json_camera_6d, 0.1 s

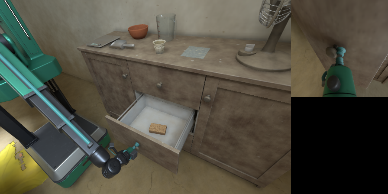R -45 263 742, 53 -23 81, 4 -95 -30, 40. Camera 773, -11 -76 -64
{"arm": {"position": [-0.045, 0.263, 0.742], "rotation": [-0.845, -0.195, 0.497, 0.041, -0.952, -0.302], "gripper": 0.040}}

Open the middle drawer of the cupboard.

{"arm": {"position": [-0.054, 0.274, 0.732], "rotation": [-0.846, -0.194, 0.497, 0.042, -0.953, -0.300], "gripper": 0.040}}
